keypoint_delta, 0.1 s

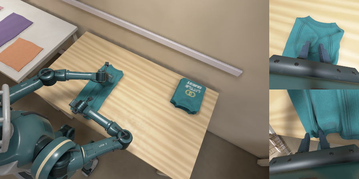R -370 999 372, -45 85 28, 73 53 -44, 27. L -171 986 639, 8 80 59, 88 22 -42, 28. Base. Camera 1844, 3 89 46, 100 -3 0

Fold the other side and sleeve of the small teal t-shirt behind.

R505475505510513494527512484 L480473497516507478503511488 B500500500
